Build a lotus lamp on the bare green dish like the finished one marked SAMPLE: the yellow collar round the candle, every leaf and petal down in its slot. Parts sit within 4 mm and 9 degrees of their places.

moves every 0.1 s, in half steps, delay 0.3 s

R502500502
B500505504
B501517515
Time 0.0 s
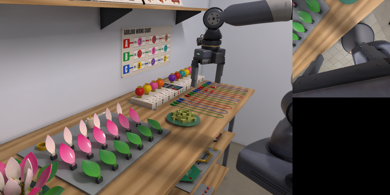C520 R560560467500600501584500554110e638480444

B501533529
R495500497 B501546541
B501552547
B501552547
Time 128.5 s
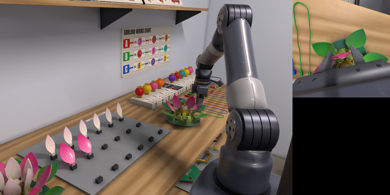C520 R570610529497600500494500400051e575503460

R500486498
R500488498
hold
hold
hold
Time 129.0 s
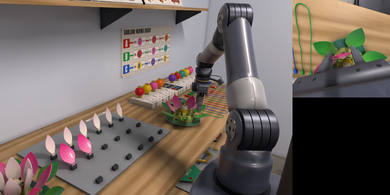C520 R570608529497600500494500400051e575502459

R502500498500500502500
R502504498499500504500
R502508498
R500510498
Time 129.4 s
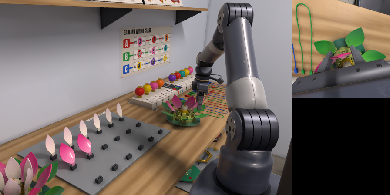C520 R570608529497600500494500400051e575502459

R500510498
R500510498
R500510498
R500510498
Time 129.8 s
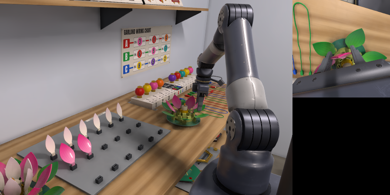C520 R570610529496600499494499400051e575503460

R500510500
R500510500
R502506498
R502502498
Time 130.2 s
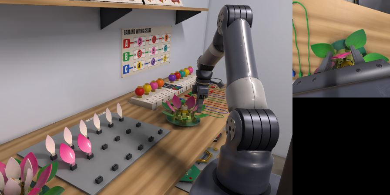C520 R570612529496600499494499400051e575503461

hold
hold
R500500500500500500510
hold
hold
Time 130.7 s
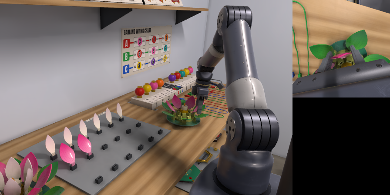C520 R570613529495600499494499400051e575504462

R500498498
R500490498
R500478498
R500454498
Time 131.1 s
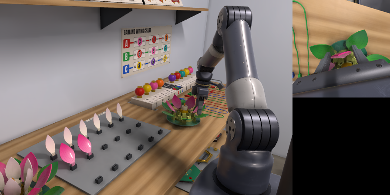C520 R570613529495600499494499400061e575504462

R497426496
R474422481500494500500
R438440453500482500500
R414462433500466500500
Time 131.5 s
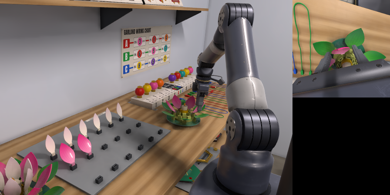C520 R569604529495600499494499400061e575500458

R411476432500452500500
R414484435500442500500
R416490437500440500500
R416492437498438500503
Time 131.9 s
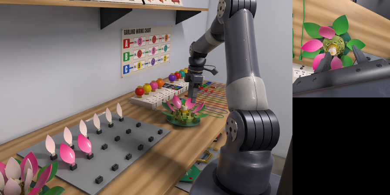C520 R553594517496600499517499401061e569493446

R416494437498438500500
R417494439500438502500
R419496438500440502500
R418496436498440500500
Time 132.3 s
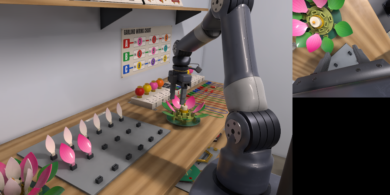C520 R535592503498600497559499419064e563490438

R416498437498440500500
R417498439498440502500
R419500440500440502500
R419500440500440502500
